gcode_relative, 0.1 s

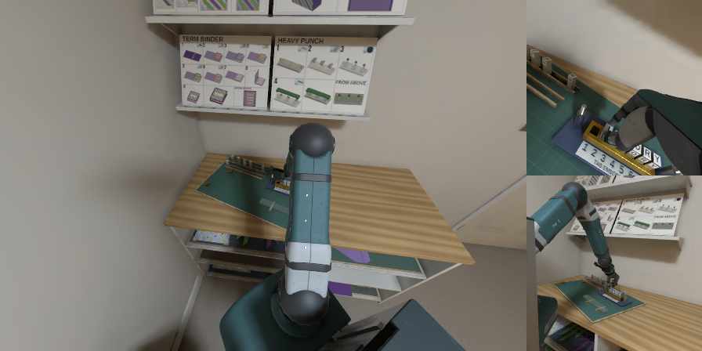R 565 -309 75, 21 16 -96, 59 -80 -1, 3, tips 16 34 124, 16 60 125, 7 45 63. Base. Head -30 43. Camera 12 132 770, 63 -36 -69, -50 -87 0

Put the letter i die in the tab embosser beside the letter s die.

G91 G1 X0.0 Y0.0 Z0.0 A0.0 B0.0 C0.0 S0.0
M100 (thumb) -0.5 -4.5 1.0
M100 (index) -0.5 4.0 1.0
